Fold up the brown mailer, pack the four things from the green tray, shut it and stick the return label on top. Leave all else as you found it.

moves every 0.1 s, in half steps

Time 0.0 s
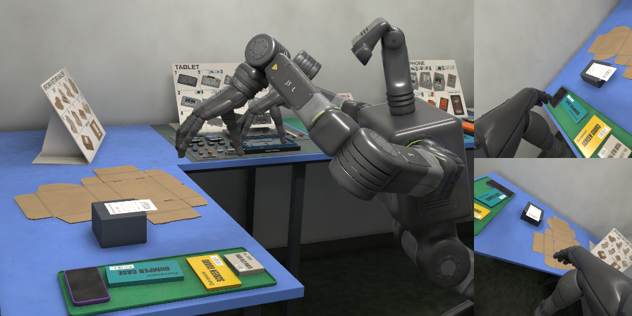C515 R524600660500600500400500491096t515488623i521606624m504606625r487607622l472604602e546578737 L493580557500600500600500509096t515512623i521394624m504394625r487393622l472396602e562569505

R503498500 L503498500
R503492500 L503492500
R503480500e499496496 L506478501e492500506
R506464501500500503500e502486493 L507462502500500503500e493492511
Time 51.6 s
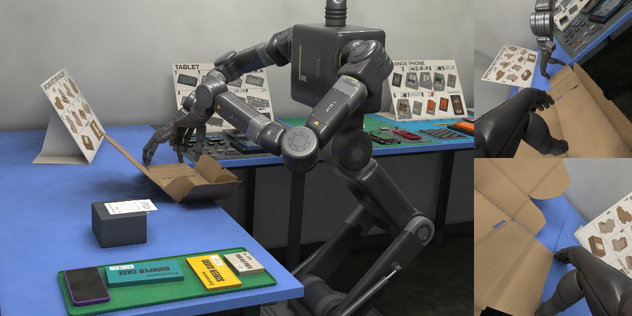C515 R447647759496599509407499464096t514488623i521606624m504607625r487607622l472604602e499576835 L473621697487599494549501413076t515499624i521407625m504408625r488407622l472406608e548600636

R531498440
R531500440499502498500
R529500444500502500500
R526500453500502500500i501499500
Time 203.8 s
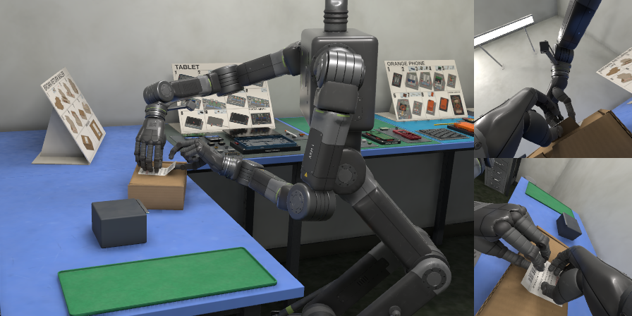C515 R449630687499600499494499400024t522527624i521567625m504566625r488567622l472569609e498579771 L463625688406534496534594501020t516474625i523439625m506440625r490459560l478460554e555629621

Rt495512497i500492498m500497499 L516488500t499500498i500495500m500493500r500500502l501501504
Rt496520494i499488497m500495498 L518488500t499497498i500496500
L521486501r500500502l500500503
Rt498509497i500495499m500499500 L518488500t499493498r500500502
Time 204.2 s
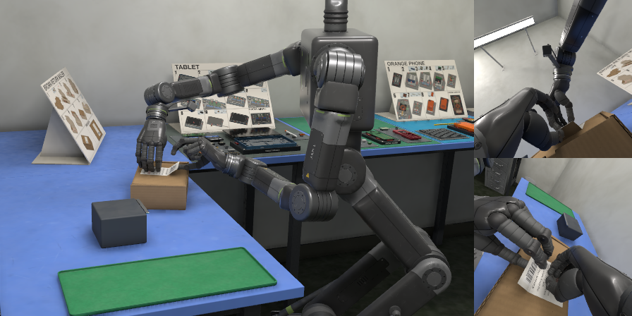C515 R450631687499600498494498400000t518543619i520556622m504560622r488565621l472569609e498579771 L465623688406534496534594502033t515481624i524433625m506433625r490459562l479461558e557629620

Rt497484505i501511504m500507504 Lt499492498r500500502
Ri501514505m500509505 Lt499490498r500500502
Rt498483505i500517505m500511505 Lt499489498r500500502
Rt498481505i500518505m500511505r500502501 Lt499489498
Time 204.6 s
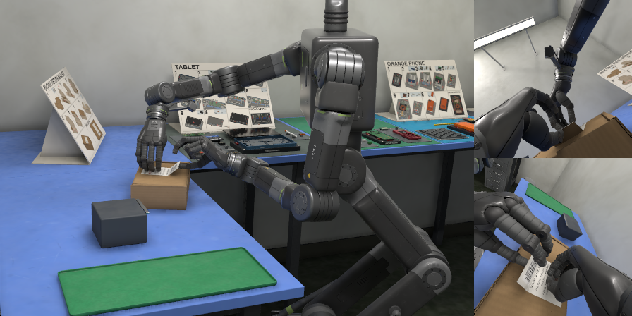C515 R450630687499600497494497400004t517540621i521557623m504561623r488567622l472569609e498579771 L466622688406533496533594501032t515480624i524433625m506433625r490459564l478461559e557629620

Rt497480505i500519505m499512505r500501500 L504496499t499489498r500501501
Rt497480504i501519504m499512505r500500499 L504496499t500489498r500501501
Rt497480503i501518503m499511504r500499499 L504494499
Rt497480503i501517502 L506494498t500497500
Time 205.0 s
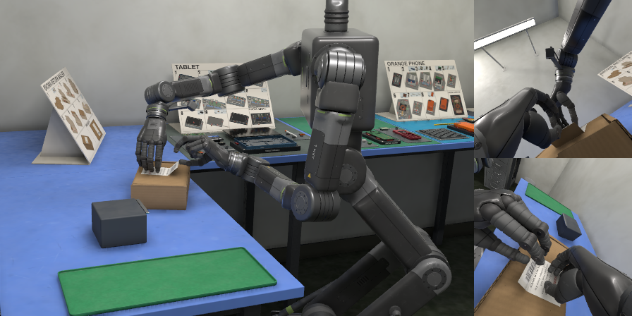C515 R450630687499600497494497400020t516531624i521566626m504566625r488567621l472569609e498579771 L467621688406533496533594502022t515470622i524433625m506433625r490460566l478461559e557629620

Rt497482502m500509503 L502494499t500503502
L499496498
Rt497484502i500505500 Lt501503501
Ri500504500
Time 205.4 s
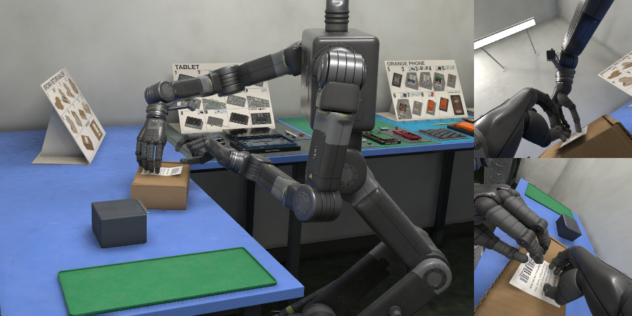C515 R450630687499600497494497400029t516527624i522574627m504568626r488567621l472569609e498579771 L468620688406534496534594501025t514473624i524433625m506433625r490460566l478461559e558630620

Ri500502500
Ri500497500m500506502
Ri499495500
Ri499493500 L497500500
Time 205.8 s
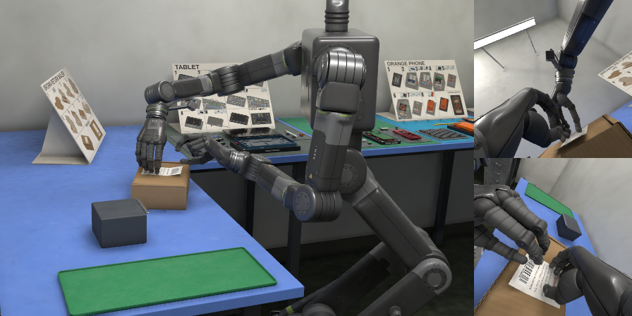C515 R450630687499600498494498400031t515526625i521576627m504568626r488567621l472569609e498579771 L468620688406534496534594502026t515474624i524433625m506433625r490460566l478461559e558630620

Rt496487501i499492499m500505502 L496500501
Ri500491498 L493502501
Ri500491498m500504501
Rt497488501m500503501
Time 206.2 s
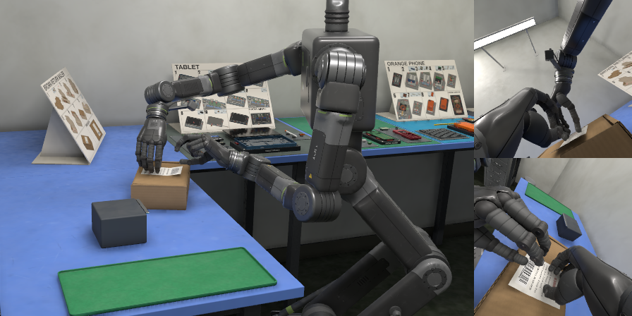C515 R450630686499600498494498400027t515525625i521567625m504569626r488567621l472569609e498579770 L467621688406534496534594502026t515474624i524433625m506433625r490460566l478461559e558630620

Ri500499500 L496500501
Rt497489501i500501500m500502501
Rm500501501
R501532510 L518502500t500506500i500494500m500493500
R501528510t496490502m500500501 L555504504t500507500i500493500
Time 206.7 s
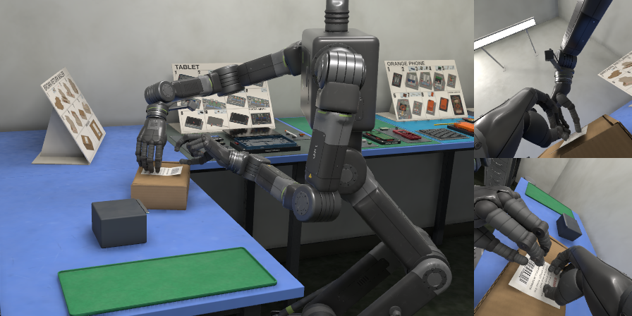C515 R450630687499600498494498400027t515526624i521566625m504569626r488567621l472569609e498579771 L468621688406534496534594502028t515475624i524432625m506432625r490460566l478461559e558630620

R502524512m500499501 L583504496t500505500i500495500
R500522513 L590500483500502497500t500508500i500493500m500493500
R509520511500502497500 L561490454499506490500t500512500i500489500m500488500
R525520511m500497500 L521480422497508484500t500516500i500484500m500484500
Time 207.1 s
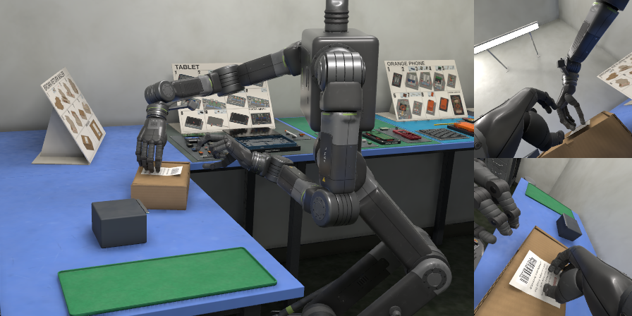C515 R450629687499600498493498400025t514527625i521566625m504569626r488567621l472569609e498579771 L485620685407537498537593501048t515485624i524422625m506422625r490460566l478461559e570629613

R539520509t498489501m500497500 L488472401497508481500t500518500i500482500m500482500e514476398
R546520508t502489501 L476468393499508480500t500517500i500482500m500482500
R549520506t506490501 L476466393499508480500t500517499i500487500m500483500
R551518505500500497500t510494501 L476466393497508481500
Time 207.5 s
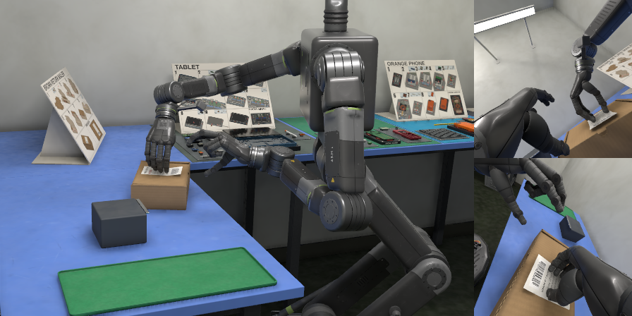C515 R457630688498600499493498400030t506521624i521566625m504566626r488567621l472569609e501579776 L482615664413549503549587497092t515506624i524399625m506399625r490460566l478461559e572623592

R552518503t512497501m500500499 L477468394497508481500i500495499e486438384
R551518505t512501501 L476468393500508482500e478420380
R541498505t512496500i500506500m500507499r500506501l500506500 L474468394499510480500e478402377
R522462508499502496500t513490500i500512500m500513500r500512501l500512500 L475468396499508480500e480382382
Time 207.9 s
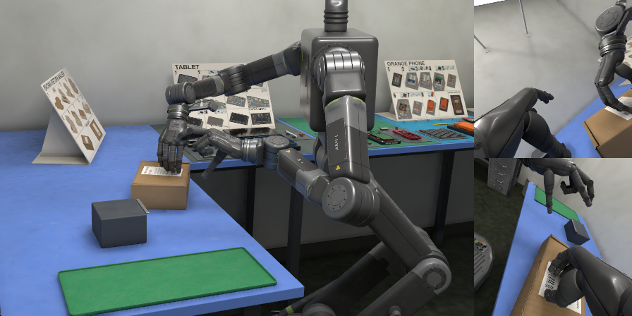C515 R466630689499600500493500400033t513519625i521567625m504567625r488568621l472570610e504580780 L478609643420560508560580493096t515512623i524394624m506394625r490460566l478461559e569608569

R504436520499512498500t509484499i500517500m500516500r500513501l500515500 L475466396497508481500
R496434542499526498500t498487499i500518500m500518500r500514500l500517499 L477468394497508481500
R500452560499538498500t495487499i500518500m500518500r500516500l500516497e532466557 L483474418497506484500
R499460568500542500500t494487500i500516500m500519500r500519500l500515495 L491484458
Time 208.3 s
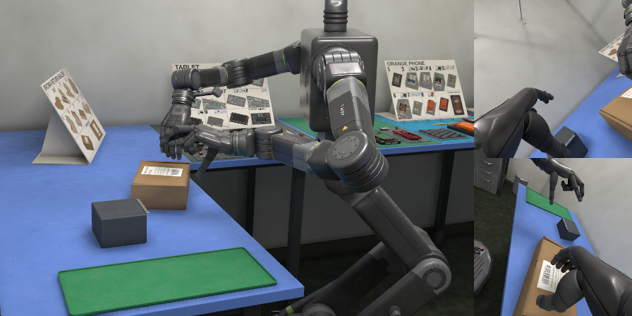C515 R466619695500600499478499402070t518503624i521589625m504588625r488585622l472591609e507574788 L474604623429570512569572488096t515512623i524394624m506394625r490460566l478461559e567578548

R499462571500542500500t497485499i500517499m500518500r500520499l500513494 L498494491500500497500
R498462569500542500500r500512499l500508496 L500500500
R498462567500542500500r500508499l500505497
R498462567502540499500r500504500
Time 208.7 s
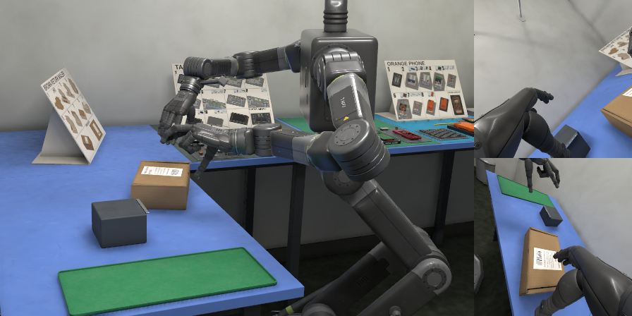C515 R466611709499600499451499413096t515488623i521606624m504606625r488604622l472603603e516568798 L474603622430571512570571488096t515512623i524394624m506394625r490460566l478461559e566575547

R498462567502540499500
R497462568502542499500
R498462567500542500500
R498462567500540500500
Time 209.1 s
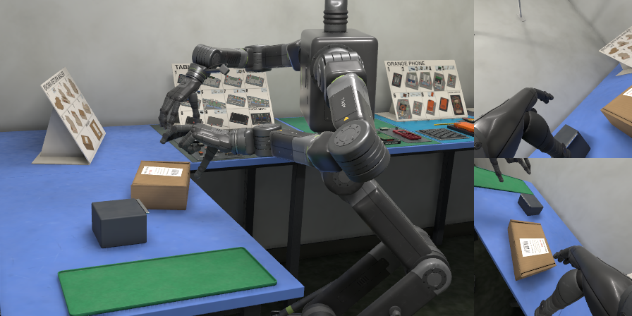C515 R465604723499600500428499431096t515488623i521606624m504606625r487607622l473602604e525563806 L474603622430571512570571489096t515512623i524394624m506394625r490460566l478461559e566575547

R498470554502532499500
R499484527
R499496506
R500500500500500500500
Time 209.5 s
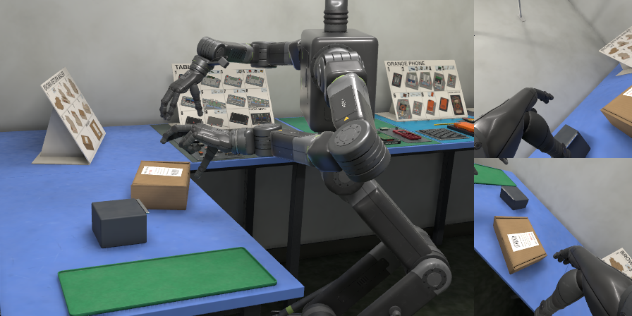C515 R465600730500600500419500442096t515488623i521606624m504606625r487607622l473602604e529561808 L474603622430571512570571489096t515512623i524394624m506394625r490460566l478461559e566575547

hold
hold
hold
hold
R497502500 L500498500
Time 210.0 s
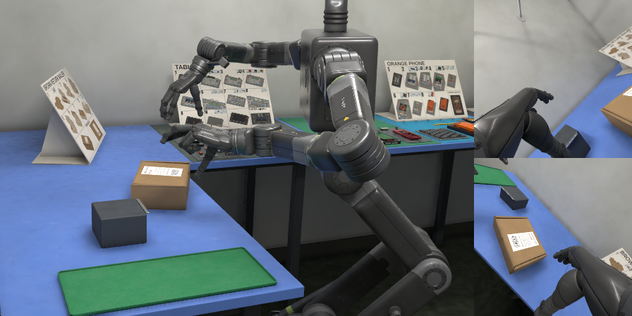C515 R465600730500600500419500442096t515488623i521606624m504606625r487607622l473602604e529561809 L474603622430571512570571489096t515512623i524394624m506394625r490460566l478461559e566575547

R496502501 L501498502
hold
hold
hold
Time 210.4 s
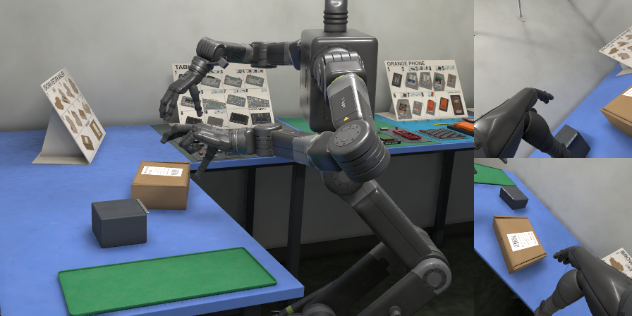C515 R465600730500600500419500442096t515488623i521606624m504606625r487607622l473602604e529561808 L474603622430571512570571489096t515512623i524394624m506394625r490460566l478461559e566575547

hold
hold
hold
hold
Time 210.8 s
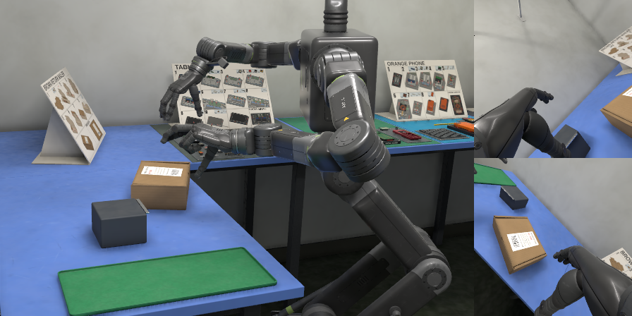C515 R465600730500600500419500442096t515488623i521606624m504606625r487607622l473602604e529561808 L474603622430571512570571489096t515512623i524394624m506394625r490460566l478461559e566575547

hold
hold
hold
hold
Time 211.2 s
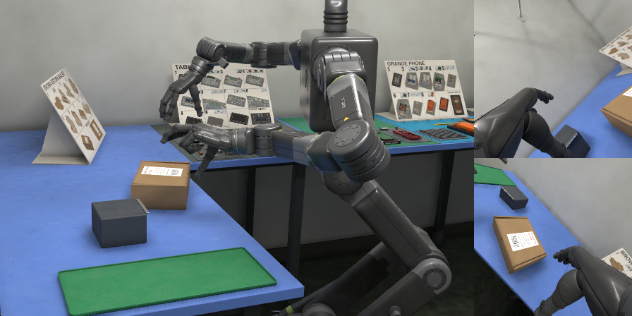C515 R465600730500600500419500442096t515488623i521606624m504606625r487607622l473602604e529561808 L474603622430571512570571489096t515512623i524394624m506394625r490460566l478461559e566575547

done
